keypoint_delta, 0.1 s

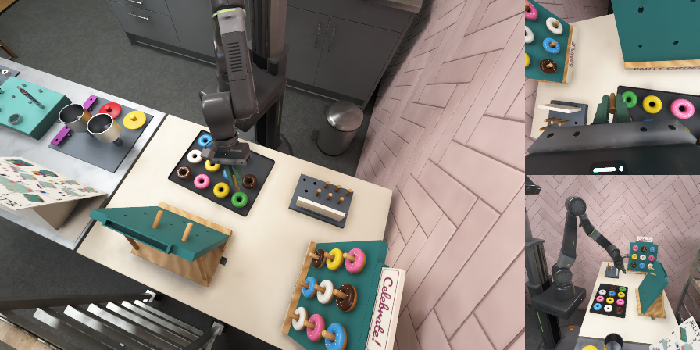R -86 698 296, 13 85 -51, -94 27 21, 12. Base. Camera 888, -1 91 41, 100 1 0

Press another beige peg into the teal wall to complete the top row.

R456493505475486475497479470 B500500500
